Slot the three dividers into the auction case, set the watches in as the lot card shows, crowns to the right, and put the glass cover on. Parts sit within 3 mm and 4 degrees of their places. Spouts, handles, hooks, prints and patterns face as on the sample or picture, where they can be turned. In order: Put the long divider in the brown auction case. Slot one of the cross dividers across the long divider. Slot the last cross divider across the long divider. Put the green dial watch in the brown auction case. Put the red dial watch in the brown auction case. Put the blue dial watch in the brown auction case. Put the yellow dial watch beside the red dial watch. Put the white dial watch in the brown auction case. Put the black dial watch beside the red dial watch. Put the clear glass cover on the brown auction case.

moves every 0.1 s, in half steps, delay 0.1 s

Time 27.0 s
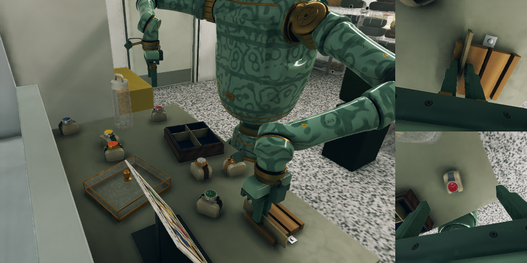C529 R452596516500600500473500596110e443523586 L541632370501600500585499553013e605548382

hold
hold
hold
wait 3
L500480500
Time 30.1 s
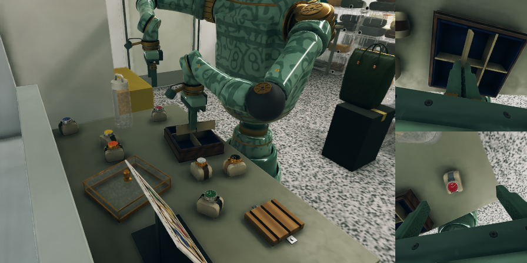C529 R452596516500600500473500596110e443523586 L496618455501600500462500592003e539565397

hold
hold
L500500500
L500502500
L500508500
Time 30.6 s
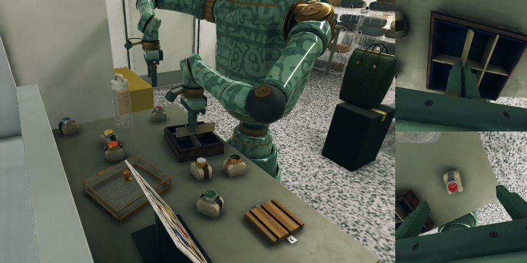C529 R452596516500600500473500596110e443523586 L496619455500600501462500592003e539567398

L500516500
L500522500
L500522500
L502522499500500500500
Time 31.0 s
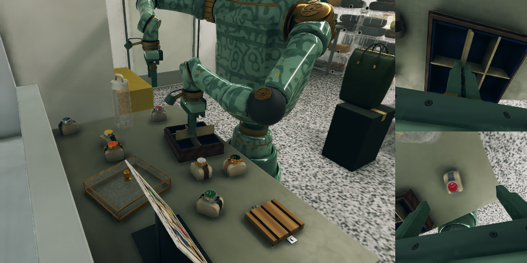C529 R452596516500600500473500596110e443523586 L495623455501600501462500592003e540569399

L501522502
L500526500
L500524500
L501524502e510520510
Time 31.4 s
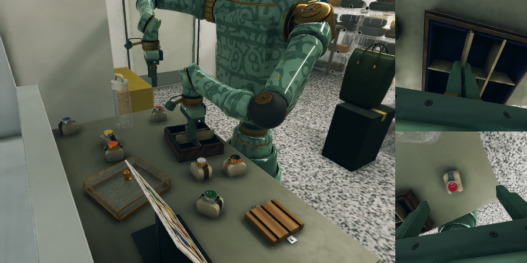C529 R452596516500600500473500596110e443523586 L495627455501600501462500592003e541571400

L500522500e509520511
L500520500
L500518500
L500514500
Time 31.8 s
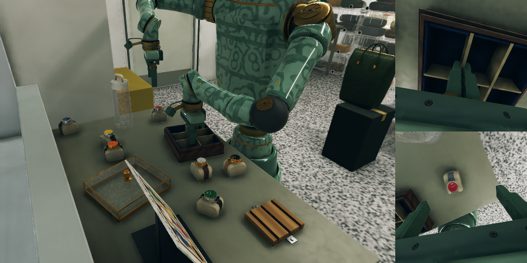C529 R452596516500600500473500596110e443523586 L496632455501600500462500592003e543575401

hold
hold
L501508502500500500510
L501504502
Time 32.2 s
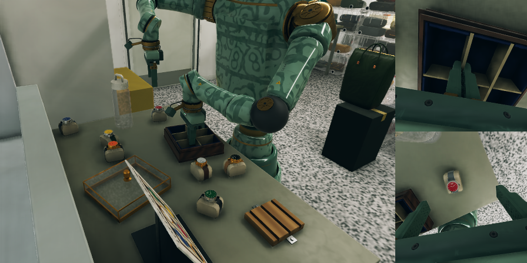C529 R452596516500600500473500596110e443523586 L496632455501600500462500592003e543575401

L498500501
hold
hold
hold
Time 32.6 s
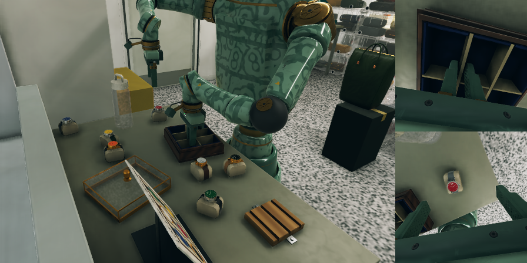C529 R452596516500600500473500596110e443523586 L496633455501600500462500592013e543575401

hold
hold
L503480500500500500528
L503458497500502500500
L506434485500508500500
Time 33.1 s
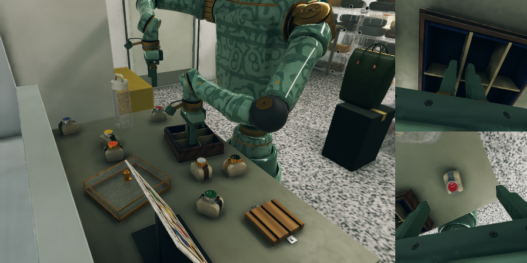C529 R452596516500600500473500596110e443523586 L496630455501600501462500592031e543574401

L509420467500518500500
L513428440500526500500
L518448415500532500500e553464451
L522472398499536498500e572482456
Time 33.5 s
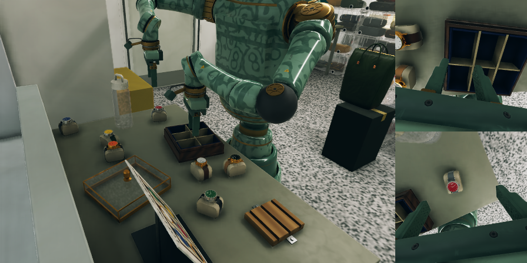C529 R452596516500600500473500596110e443523586 L497615445500600501476500597041e544564393

L524490394499536498500
L521498394500534500500
L521502394500534500500
L521504394498534501500
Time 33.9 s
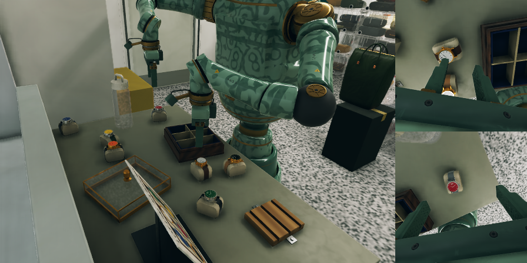C529 R452596516500600500473500596110e443523586 L502613422500600501502499600041e561561384

L521504394498534501500
L523504393498534501500
L521504394498534501500
L521506400498530501500
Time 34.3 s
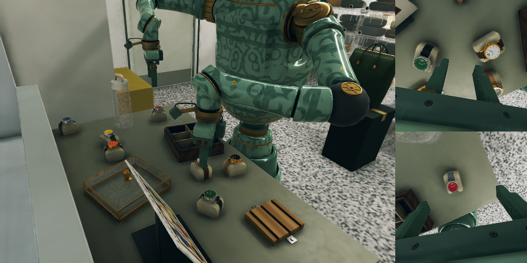C529 R452596516500600500473500596110e443523586 L507614399500600500528500596041e575558381

L518504412498524501500
L512502436500514500500
L508502460500506500500
L505502481
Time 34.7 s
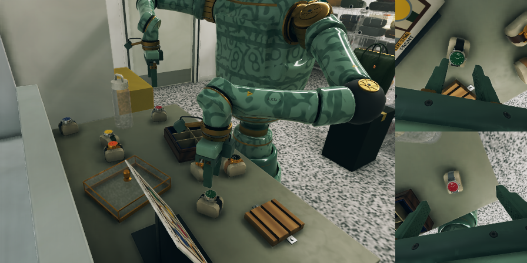C529 R452596516500600500473500596110e443523586 L510615382500600501541499591041e582556380

hold
hold
hold
hold
L498518504500500500508
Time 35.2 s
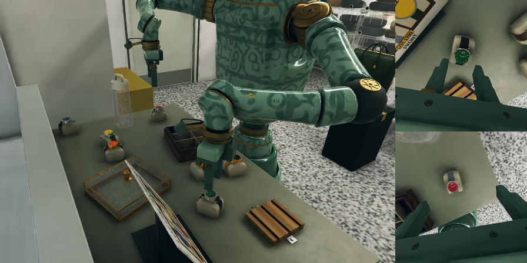C529 R452596516500600500473500596110e443523586 L511615380500600500542500591041e583556380

L498538507
L499546506
L500544503497500500500
L500536503
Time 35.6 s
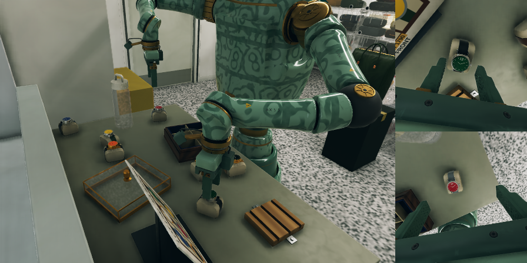C529 R452596516500600500473500596110e443523586 L511623381500600500542500591049e582559381

L501524502
L502512499
hold
hold
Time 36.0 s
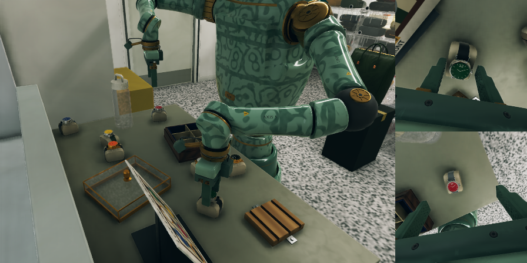C529 R452596516500600500473500596110e443523586 L511628381500600499542500591049e581561382

hold
L501500502500500500497
L501500502500500500496
L500498500500500500497
L500498500
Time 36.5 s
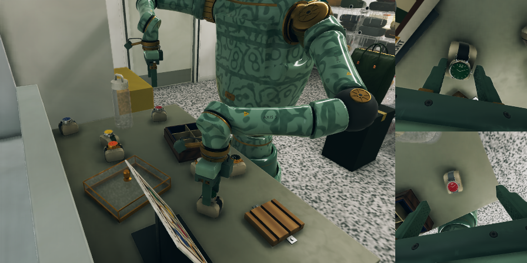C529 R452596516500600500473500596110e443523586 L511628382500600499542500591045e582561382

L500498500500500500497
hold
L500500500500500500497
hold
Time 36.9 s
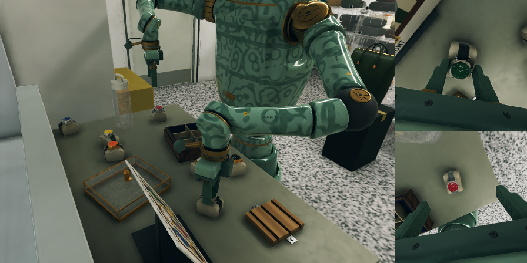C529 R452596516500600500473500596110e443523586 L511628381500600499542500591040e581561382

L501500502500500500497
hold
hold
hold
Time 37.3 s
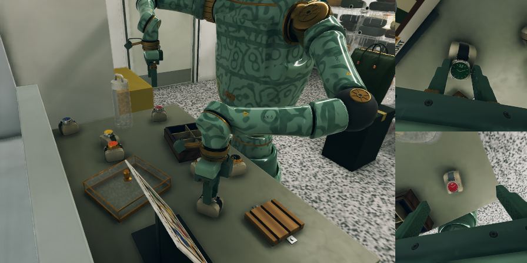C529 R452596516500600500473500596110e443523586 L511628382500600499542500591036e581561382

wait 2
L500482500
L501460502
L501432502
L501412504
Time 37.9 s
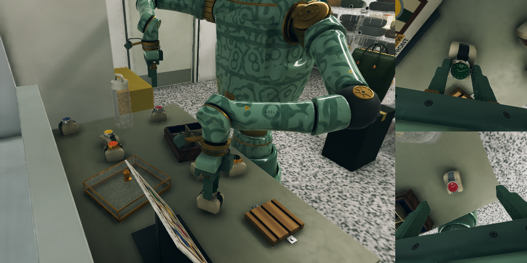C529 R452596516500600500473500596110e443523586 L511622382500600499542500591036e582560381

L495406519500494500500
L489412540500488500500
L482434567502480499500
L475460586502476499500e455496499
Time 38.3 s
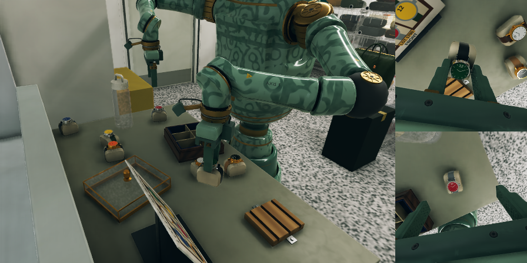C529 R452596516500600500473500596110e443523586 L509603387500600499536501593036e581552379

L471480597502474499500
L469492601500472500500
L470496602500472500500
L470498602502472499500
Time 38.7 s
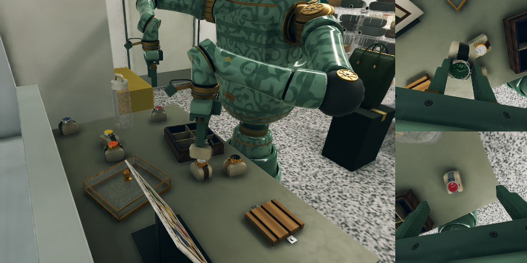C529 R452596516500600500473500596110e443523586 L502600408500600499517501599036e570551379

L471498599502472499500
L471500599500472500500e421504527
L471502599500474500500
L471502599500474500500
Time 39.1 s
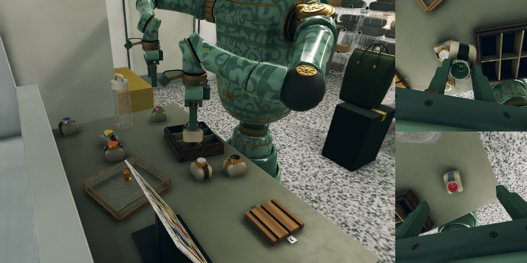C529 R452596516500600500473500596110e443523586 L496600430501600499496501600036e552551383

L471504599501472502500
L471506599501472502500e423502551
L469506598500472500500e425504560
L469510598502474499500
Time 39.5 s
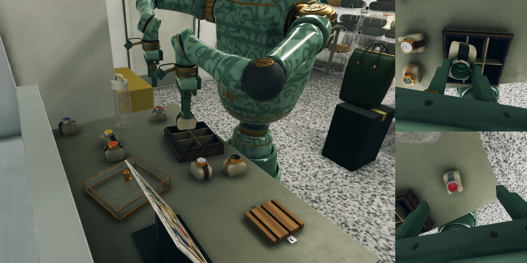C529 R452596516500600500473500596110e443523586 L489601452501600499476501597036e534550393

L473516590503478500500
L477524576501484502500
L485526548501492502500
L494524524
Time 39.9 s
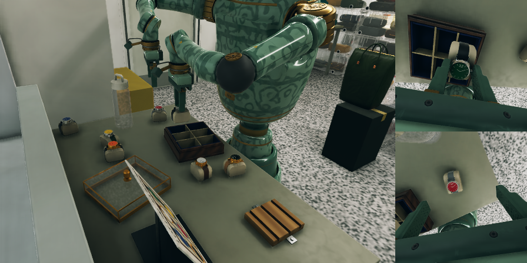C529 R452596516500600500473500596110e443523586 L484605470502600500462501593036e521551407

L498514507
hold
hold
L500508500
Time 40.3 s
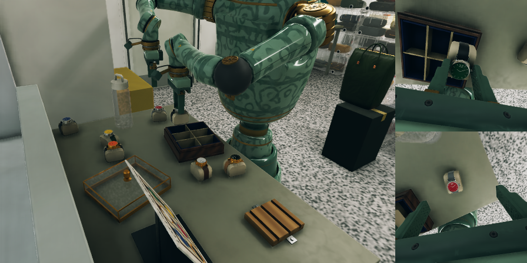C529 R452596516500600500473500596110e443523586 L483608472501600500462500592036e520554410

L498520501e505524503
L500532500
L500538500
L500534500500498503500
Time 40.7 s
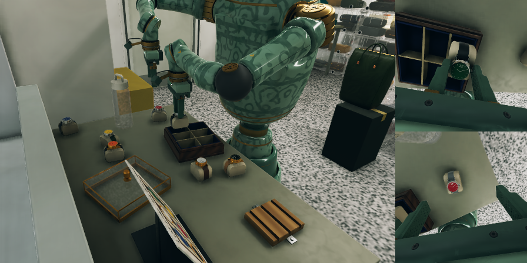C529 R452596516500600500473500596110e443523586 L483614472501600500462500592036e521558410

L501530502
L500528500
L500528500
L500526500
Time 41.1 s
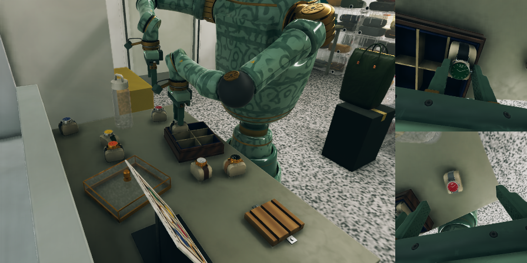C529 R452596516500600500473500596110e443523586 L483621472500600500461500592036e523563412

L503522500
L503512500
hold
L500500500
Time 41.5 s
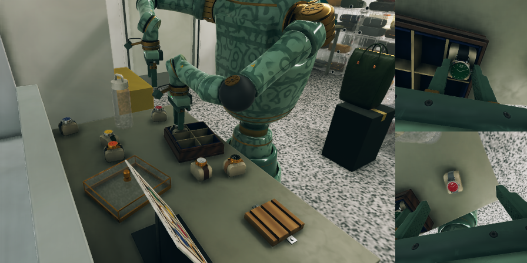C529 R452596516500600500473500596110e443523586 L483625472500600500461500592036e524566412

hold
L500500500500500500505
hold
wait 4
R506510498500500500460 L502482499
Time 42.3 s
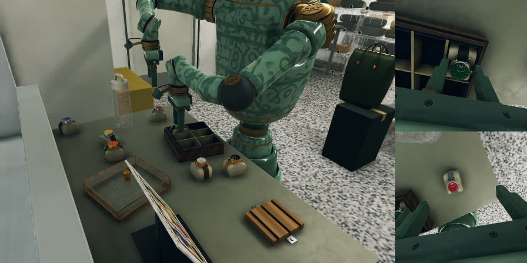C529 R452596516500600500473500596110e443523586 L483625472500600500461500592041e524566412

R513526494500500500460 L503464495500504500500
R520544489500498500460 L508450472500518500500e508474472
R525556487500500500471 L514448444500534500500
R527558486498500501500 L520462424500546500500
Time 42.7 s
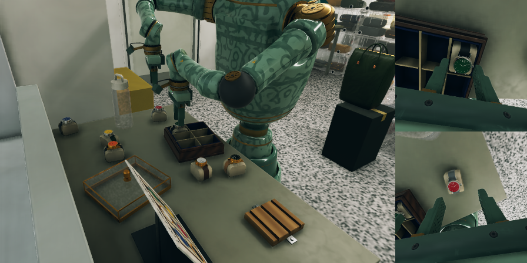C529 R454602515500600500473500596052e442526583 L484618469500600500467500594041e524562409

R524550488 L521480415499554498500
R518538490 L523490411499558498500
R511522494 L523494411500558500500e565508454
R506510498 L523498411500556500500e568512460
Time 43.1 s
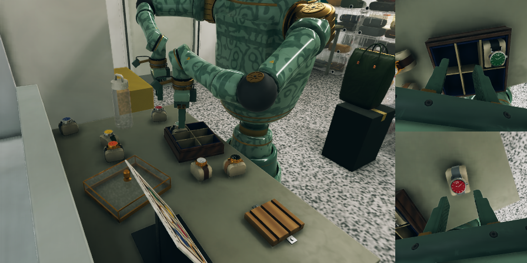C529 R459613512500600500473500596041e440532577 L488613451500600500505500600041e535559397

L523500411499556498500
L521500413499558498500
L523502411498558501500
L521502410498558501500
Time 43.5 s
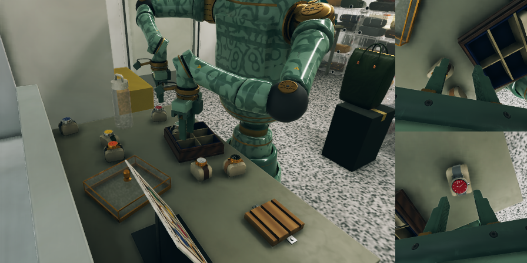C529 R459615512500600500473500596041e440533577 L492613432501600500546499589041e550561388

L521502413498556501500
L521502418500550500500
L519502422500542500500
L514502442498526501500
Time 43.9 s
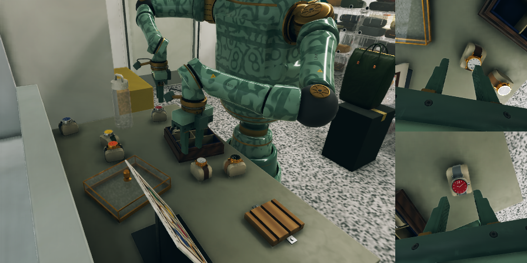C529 R459614512500600500473500596041e440533577 L497613413500600500577500563041e563561384

L509502461498512501500
L504500483
hold
hold
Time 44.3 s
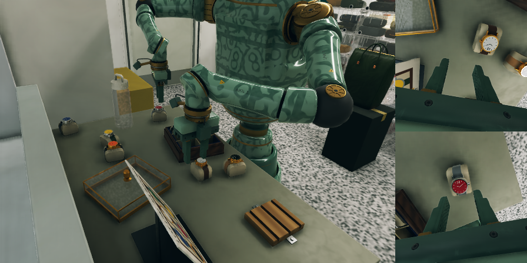C529 R459614512500600500473500596041e440533577 L499614403500600500585500553041e568560382

R494516499500500500508
R487534497
R490540498 L500500500
R497538500
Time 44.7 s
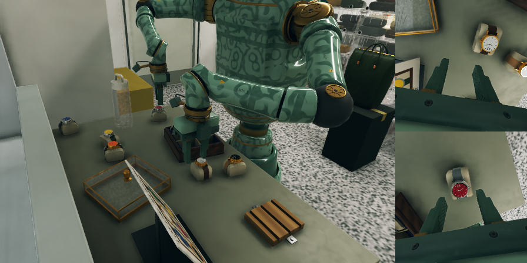C529 R458618512500600500473500596049e440535576 L499614403500600500585500553041e568560382

R501532502
R501524502
R500512500
hold
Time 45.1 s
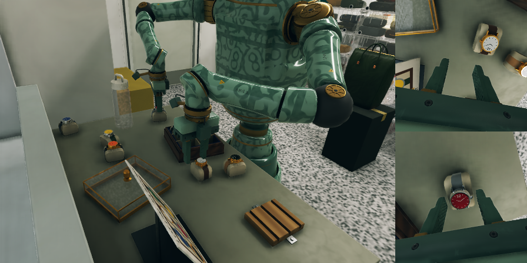C529 R457625512500600500473500596049e440539574 L499614403500600500585500553041e568560382

hold
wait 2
R500500500499500498497
R500500500499500498496
R501498502500500500497
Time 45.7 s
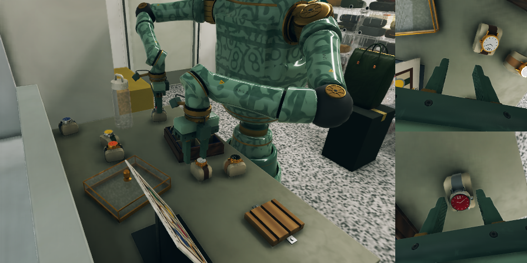C529 R457626511500600500473500596046e440539574 L499614403500600500585500553041e568560382

R501498502
R500500500500500500497
R500500500
R500498500500500500497
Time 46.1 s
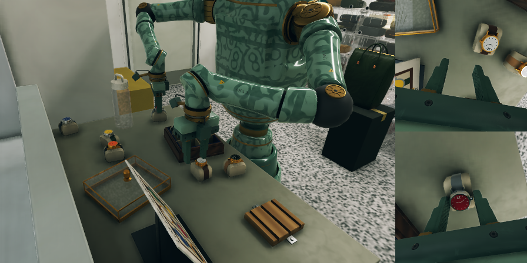C529 R457626512500600500473500596040e440539575 L499614403500600500585500553041e568560382

hold
R501500502500500500497
hold
hold
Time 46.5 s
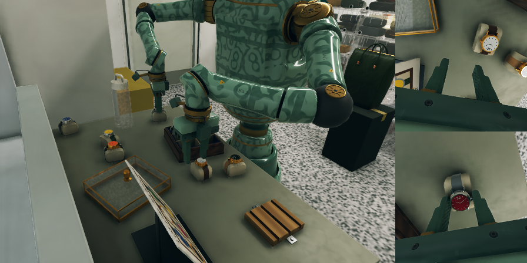C529 R457626512500600500473500596036e440539575 L499614403500600500585500553041e568560382

hold
R500482500
R500460500
R502432499
R505414496
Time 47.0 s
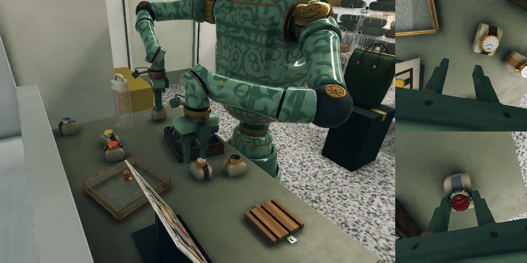C529 R457622512500600500473500596035e440537576 L499614403500600500585500553041e568560382

R520412481
R542426460501496502500
R560452440501494502500
R569478430500494500500
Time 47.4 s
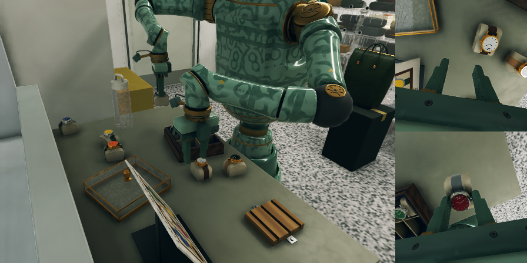C529 R462604507500600500472500596035e439528573 L499614403500600500585500553041e568560382

R574492429502494499500
R575498428500494500500
R577500426499494498500
R575502425499494498500
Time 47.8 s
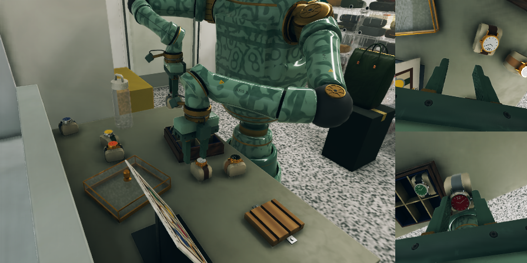C529 R477601492499600501467499594035e437529549 L499614403500600500585500553041e568560382

R574504426499494498500
R575508428499494498500
R569512433500494500500
R560516440
